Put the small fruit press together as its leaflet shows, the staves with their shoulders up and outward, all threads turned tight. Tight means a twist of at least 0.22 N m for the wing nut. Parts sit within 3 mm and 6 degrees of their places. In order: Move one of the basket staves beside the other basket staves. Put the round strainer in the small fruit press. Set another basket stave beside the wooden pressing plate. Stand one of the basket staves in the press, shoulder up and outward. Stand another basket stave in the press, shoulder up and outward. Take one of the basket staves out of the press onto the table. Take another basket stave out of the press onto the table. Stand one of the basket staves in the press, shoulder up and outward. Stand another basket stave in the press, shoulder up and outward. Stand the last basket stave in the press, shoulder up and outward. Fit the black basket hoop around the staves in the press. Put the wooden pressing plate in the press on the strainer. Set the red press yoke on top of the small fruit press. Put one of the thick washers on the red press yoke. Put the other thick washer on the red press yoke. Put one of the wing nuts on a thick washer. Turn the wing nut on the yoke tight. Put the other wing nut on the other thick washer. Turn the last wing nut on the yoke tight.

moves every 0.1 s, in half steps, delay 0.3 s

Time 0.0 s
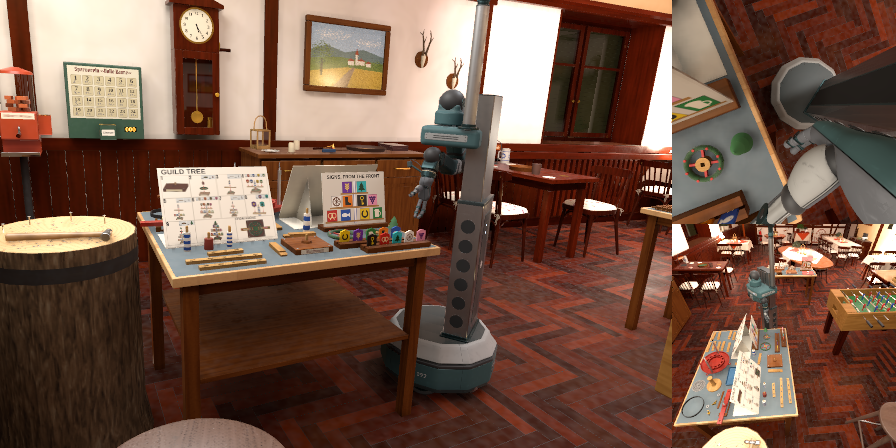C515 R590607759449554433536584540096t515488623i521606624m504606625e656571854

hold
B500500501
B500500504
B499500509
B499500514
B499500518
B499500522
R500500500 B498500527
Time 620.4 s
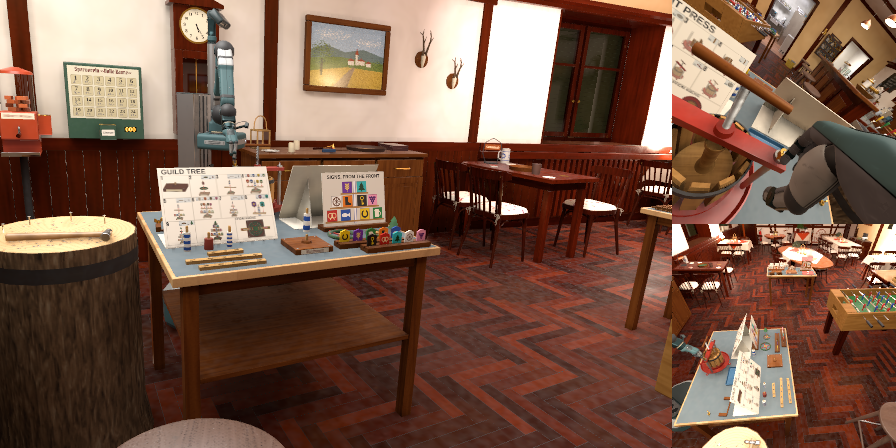C515 R388574811506600501521500402022t515521624i514572625m506543574e360451888

R523500497500494500500
R526502494500494500500i501499500
R525502488i501501500
R519502480500498500500
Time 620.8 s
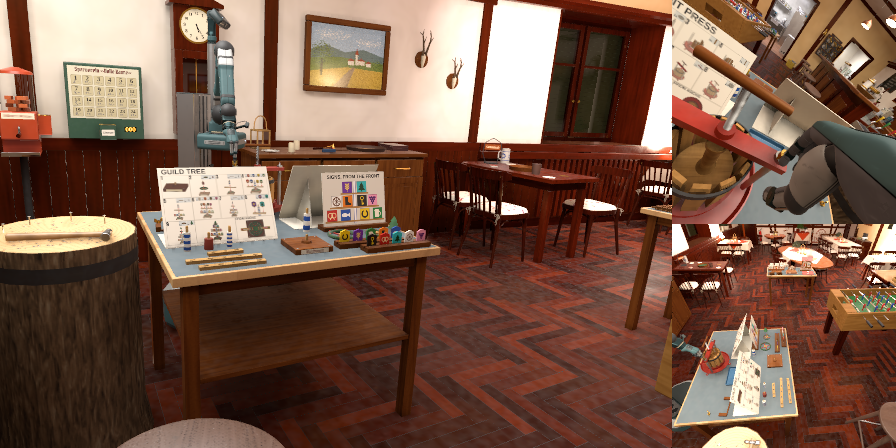C515 R390573811506600501522500402020t515521624i515570625m506543574e361451888

R513500476i500503500
R505500473i500504501
R498500474500502500500i500505501
R490500476500504500500i499506501
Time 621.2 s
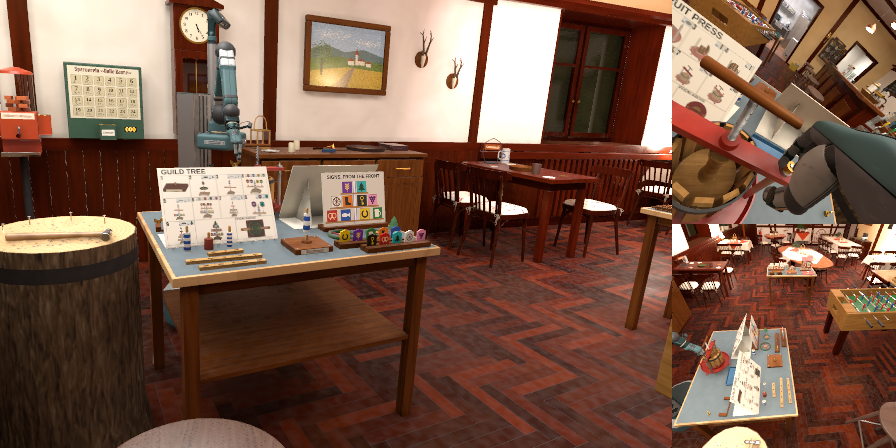C515 R394574808506600501524500403019t515521624i516568625m506543574e363452885

R481502480500506500500i499506501
R475502486500506500500
R474500493500506500500
R473500500500506500500i499502500
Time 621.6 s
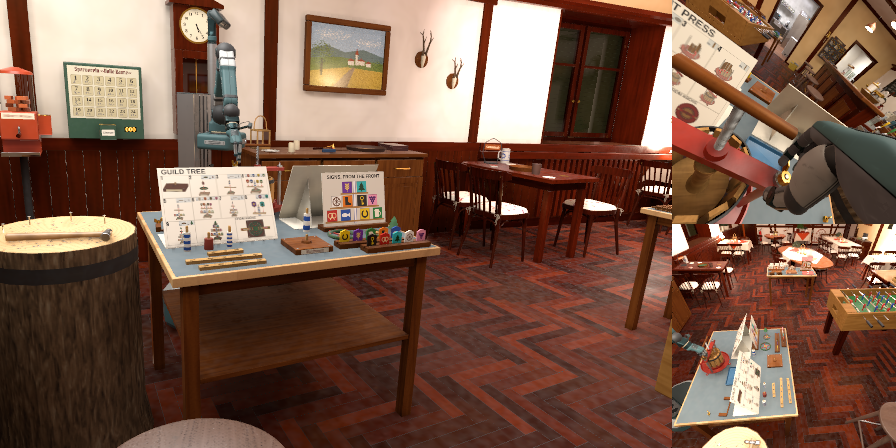C515 R393574802506600501523500403021t515521624i516571625m506543574e363454882

R472500507
R476500514500504500500
R481500520i499498499
R488500526i499497499
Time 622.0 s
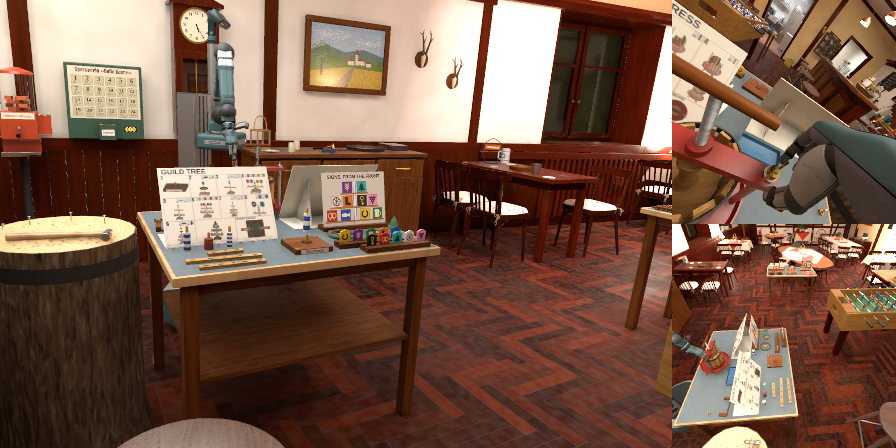C515 R388574801506600501518500402023t515521624i516575626m506543574e361453883

R494500529i499496499
R505500529500496500500i500495499
R517500530500494500500i500493499
R529500523500492500500i501491499
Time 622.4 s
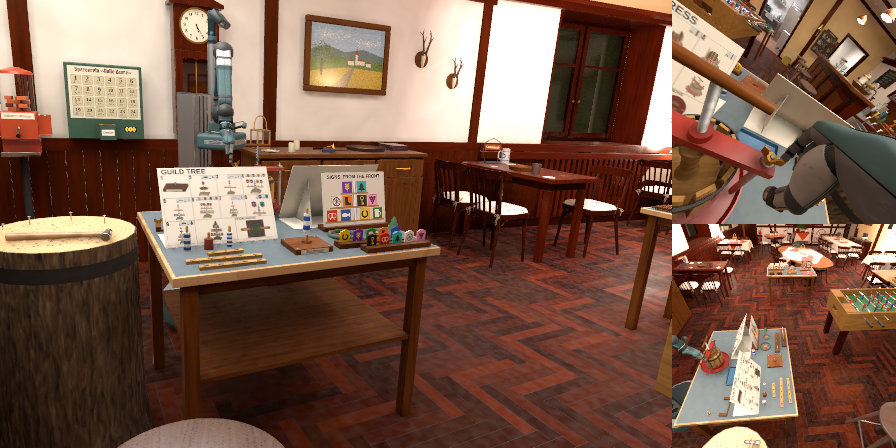C515 R385574806506600501517500401024t515521624i514577626m506543574e360452886

R537500515501490502500i502489499
R531500509i502488499
R528500506500496500500i503487499
R527500509500496500500i503486499
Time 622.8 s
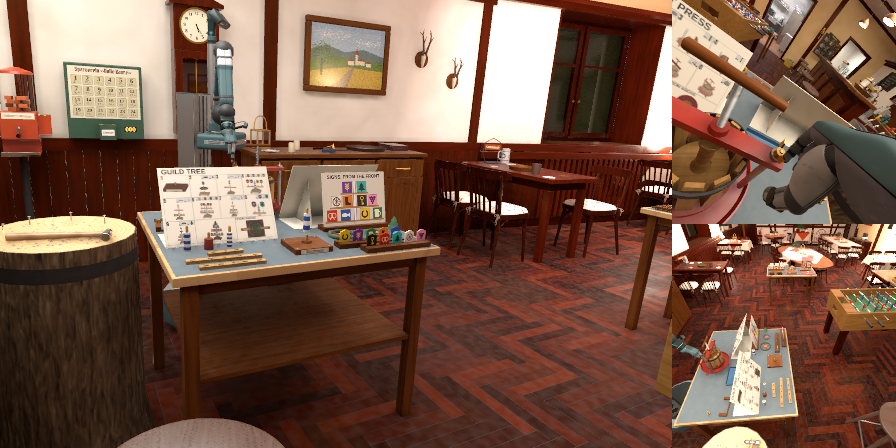C515 R387574810506600501521500402025t515521624i513579625m506543574e360451888

Ri503485499
Ri504484498
R529500508i504483498
R531500509501492502500i504483497
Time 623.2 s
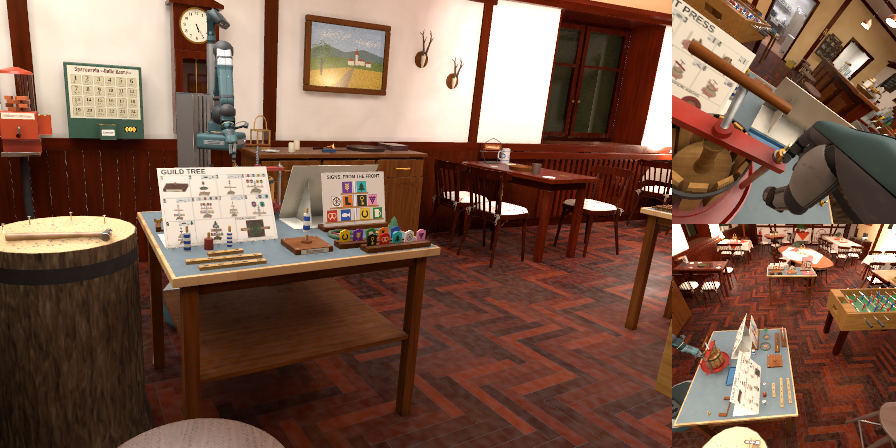C515 R388574810506600501521500402025t515521624i513578626m506543574e360451888

R533502508i504482497
R535502507
R536502509i504483497
Ri504483497
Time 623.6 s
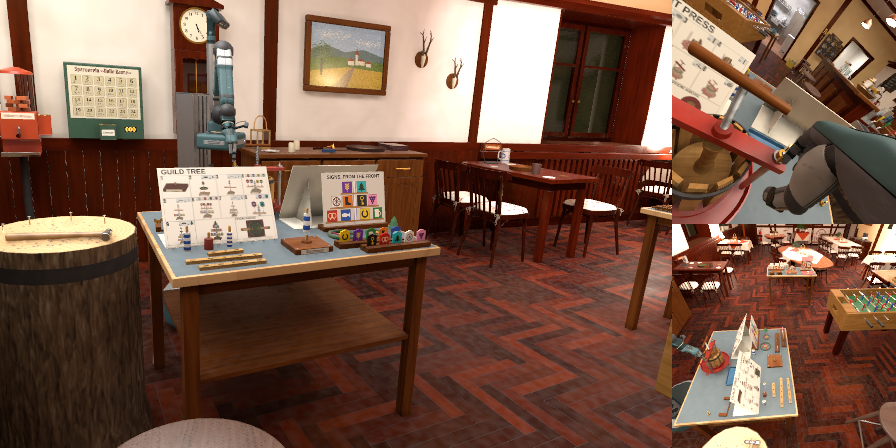C515 R388574810506600502521500402023t515521624i513576626m506543574e361451887

hold
Ri505483497
hold
R526500512498494501500
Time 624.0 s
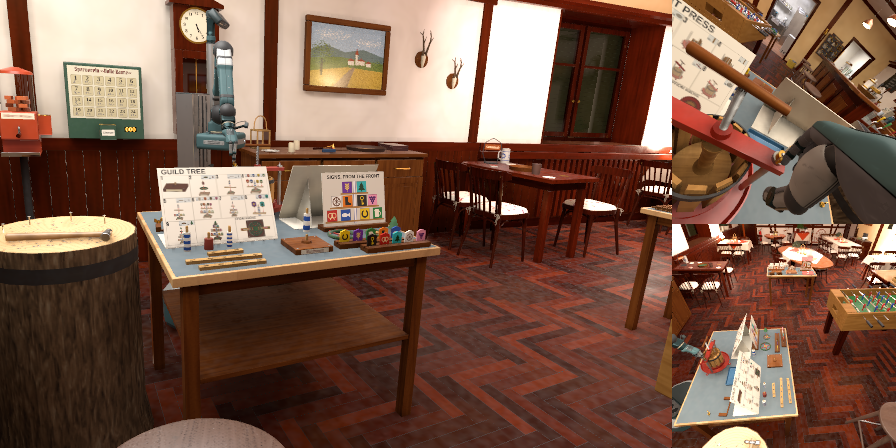C515 R388574809506600502521500402022t515521624i514573625m506543574e361451887

R509500509498498501500
R499486507501500502500
R495462503501500502500
R469462500497502504500t500501500i499507501
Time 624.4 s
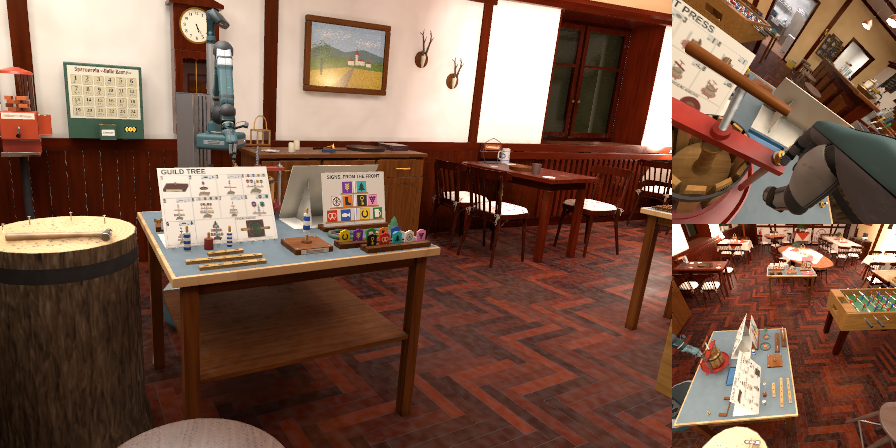C515 R388573809506600501521500402020t515521624i515569625m506543574e360451888

R433490504495504507500i497513502
R411514510492506511500i497513502
R404522514490506512500
R401528520491506513500t500501500i499503501
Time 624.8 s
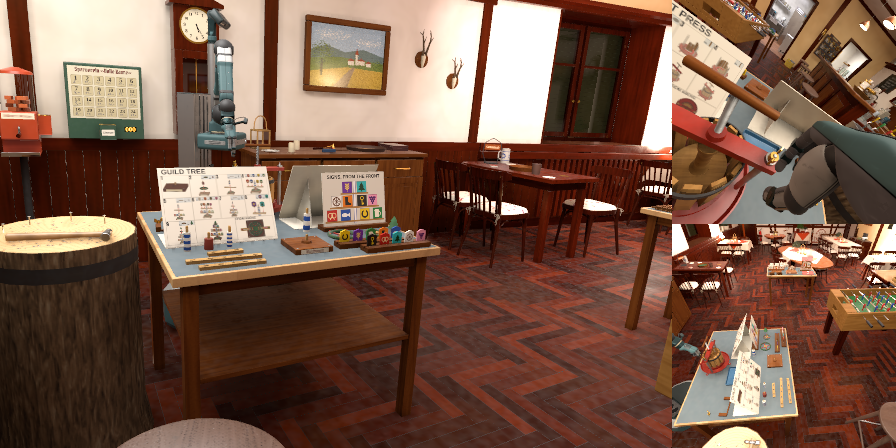C515 R383568810504600500519499402016t515521624i518561623m506543574e357448893

R401532525492506515500
R406540526492506515500t500503500i500499500
R409548527493506517500t500507499i500495499m500500498
R414558525493504517500t500502500i500498500m500500501
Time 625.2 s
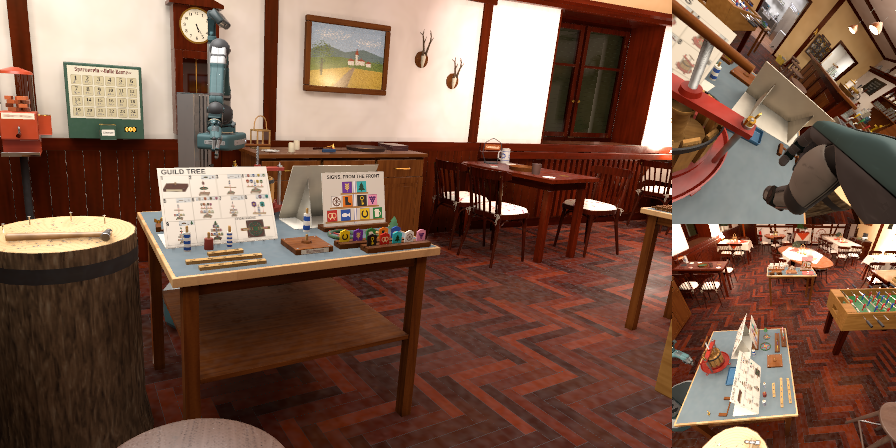C515 R362573813495600493515494401020t515522624i516571625m506543574e352448892

R420568524494502519500t500504499i500495499m500500499
R427578520494502519500t500499500i500501500m500500501
R433584518494500519500t500498501
R439586517495500518500t500499500i500500501
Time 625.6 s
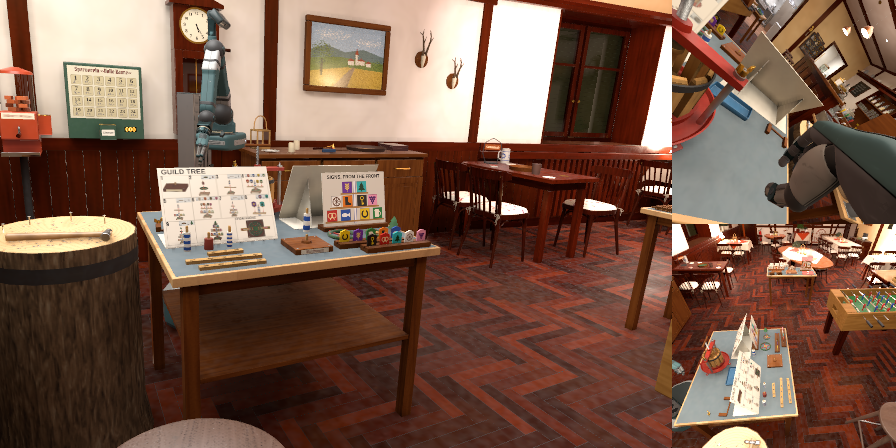C515 R344584818484598487513489401014t515527624i516569625m506543573e346453881

R444586517495500518500t500504499i500495499m500500498
R452576515496500515500t500502500i499500500m500500501
R461560512497500513500t500498501
R474538511
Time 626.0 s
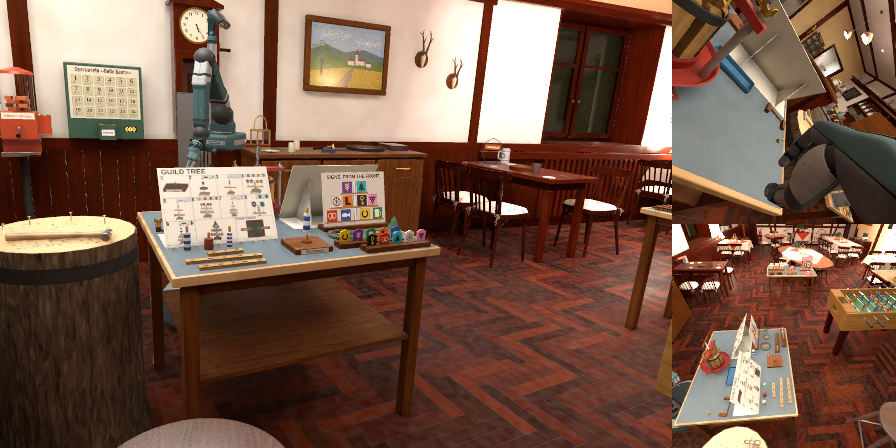C515 R330601821472594483514487402015t515526624i516569625m506543574e338469862

R487516506500500504500
hold
hold
hold
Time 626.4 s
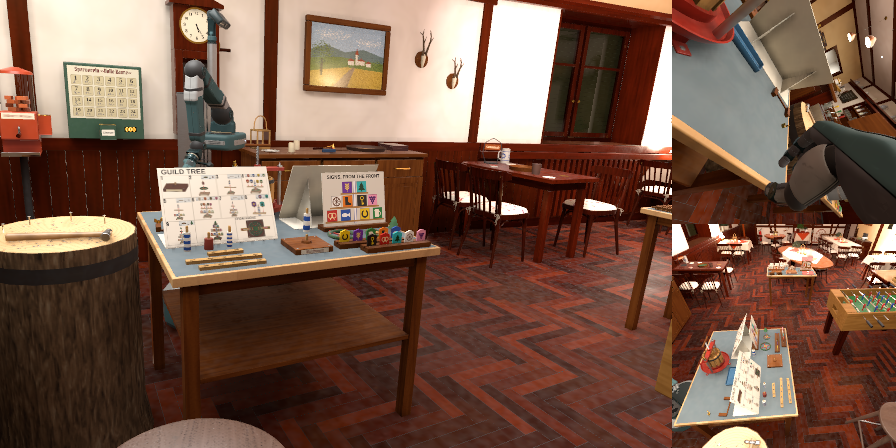C515 R323613823464592482515487402015t515525624i515569625m506543574e332479855

hold
hold
hold
hold
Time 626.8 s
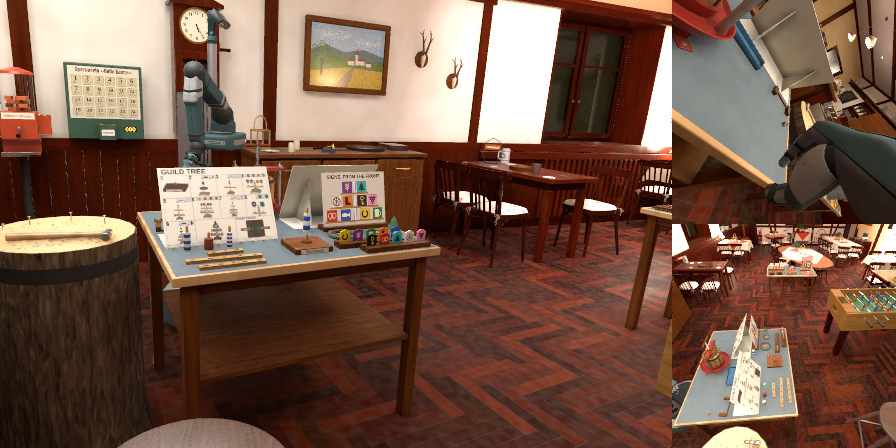C515 R323613823464592482515487402016t515525625i515569625m506543574e332479855

B500500503
B500500512
B500500525
B500500538
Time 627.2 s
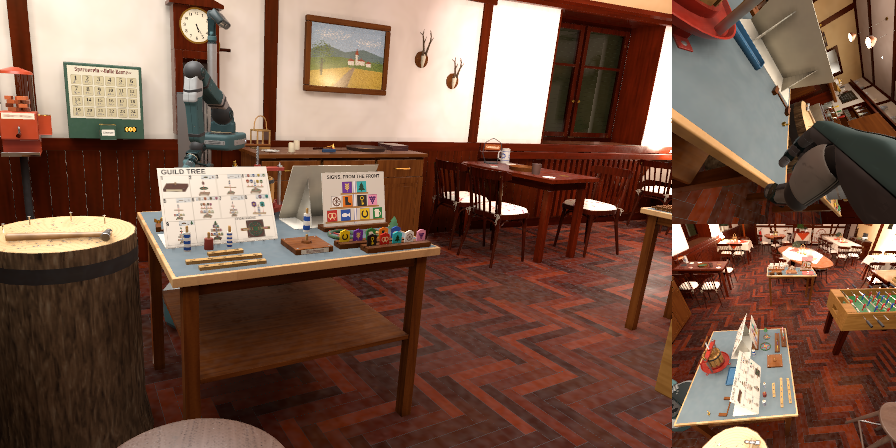C515 R323613823464592482515487402016t515525625i515569625m506543574e332479855

B500500550
R502500499 B500500560
B500500567
B500500573
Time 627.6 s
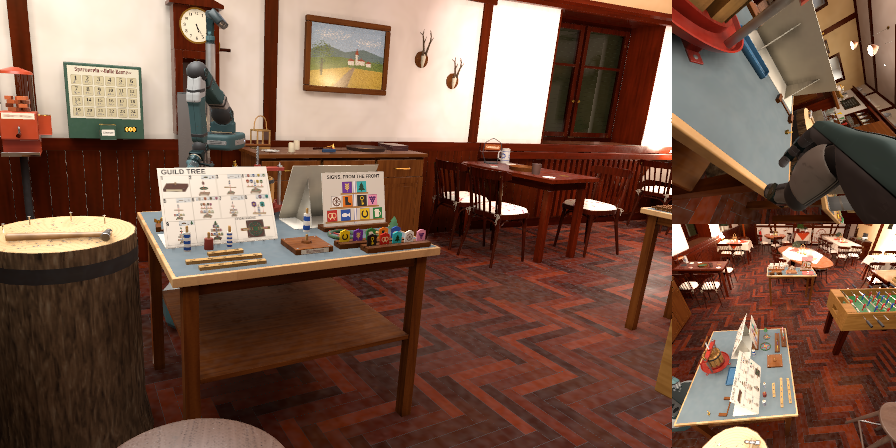C515 R331613822466592479524487404016t515525625i515569625m506543574e340479855

B500500576
B500500577
B500500574
B500500570
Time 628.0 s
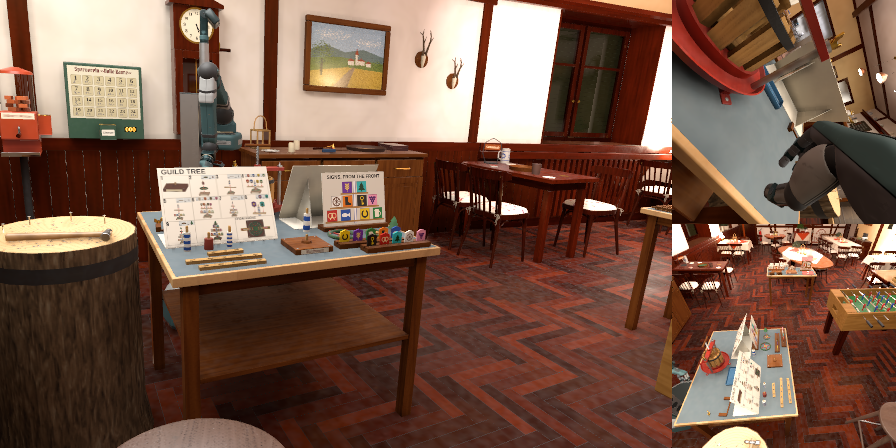C515 R353613824471592472543487411016t515525625i515569625m506543574e354479858

B500500564
B500500555
B500500544
B500500532
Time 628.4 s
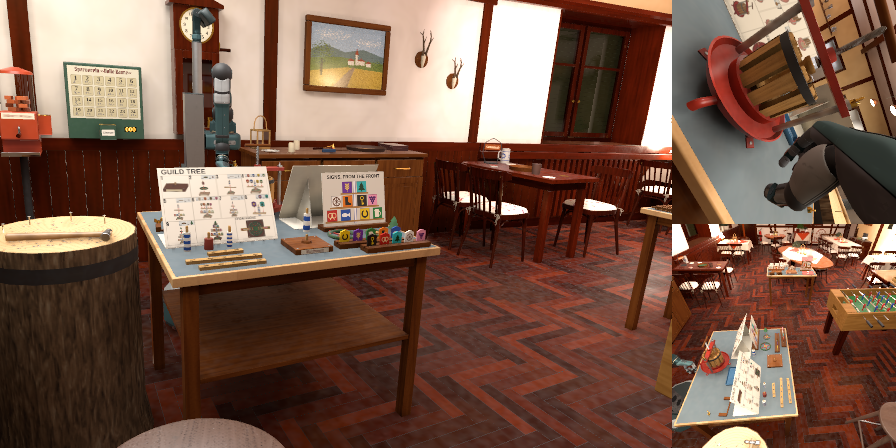C515 R374613830477592467561487422016t515525625i515569625m506543574e368479863

R500500500 B500500519
B499500507
R497500499 B493500501
B483500500
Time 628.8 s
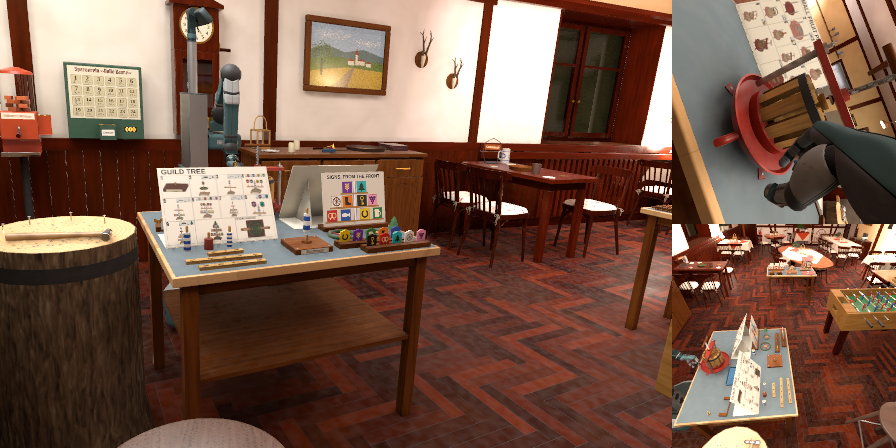C515 R385613835482592464570487430016t515525625i515569625m506543574e374479867

B471500500
B461500500
B452500500
B444500501
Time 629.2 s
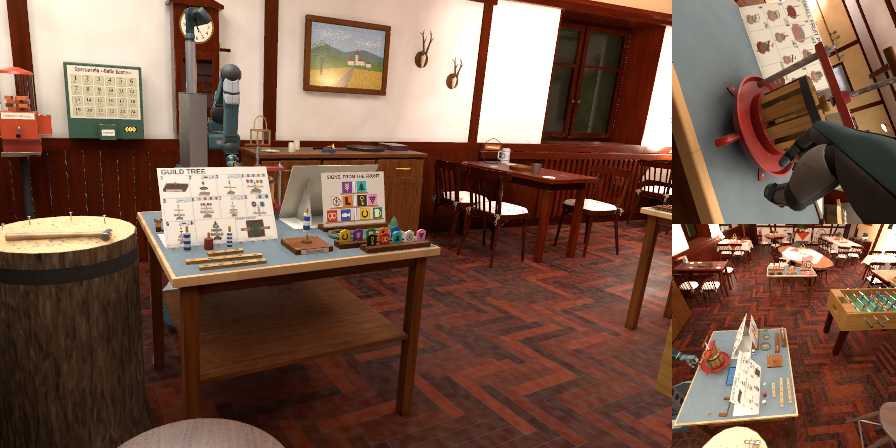C515 R381613833482591464571487431016t515525625i515569625m506543574e368479863

B439500501
B436500501
B433500501
B433500501
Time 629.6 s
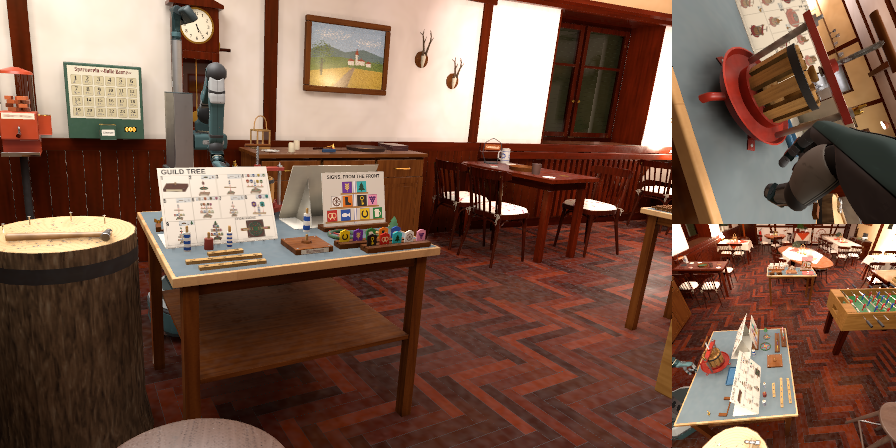C515 R362613823482591464571487431016t515525625i515569625m506543574e348479852

B435500501
B439500501
R503500501 B444500501
B452500501
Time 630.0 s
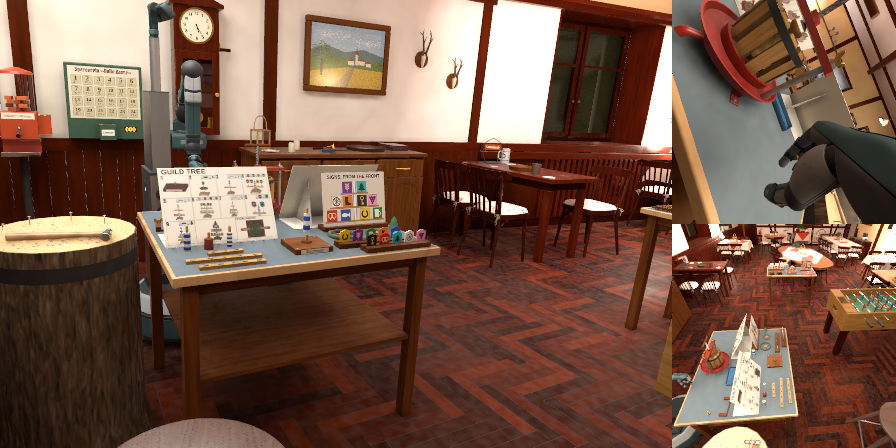C515 R337613809482592464571487431016t515525625i515569625m506543574e323479839

B460500501
B471500501
B482500500
B492500500
